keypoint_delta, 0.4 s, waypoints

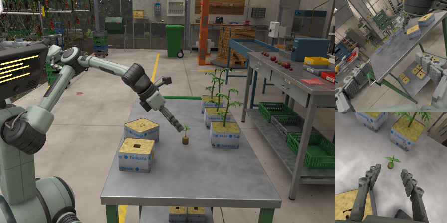R 35 400 918, 58 78 22, 35 0 -94, 57. L -426 262 1287, 91 25 -34, -41 38 -83, 116. Camera 1390, 1 36 93, 100 -2 0

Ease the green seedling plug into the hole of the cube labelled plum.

R521524507501501495498501503 L500500500
